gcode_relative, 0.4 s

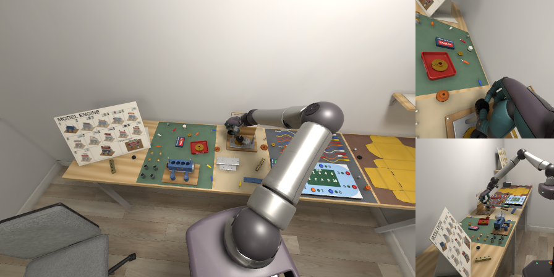R 621 -171 119, 2 1 -100, 90 44 3, 6, tips 18 32 106, 18 61 108, 7 45 63, -10 43 56, -22 42 51. Base. Camera 16 133 879, 61 -16 -78, -25 -97 0

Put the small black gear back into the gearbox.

G91 G1 X-20.6 Y-66.1 Z-4.0 A0.0 B0.0 C0.0 S0.0
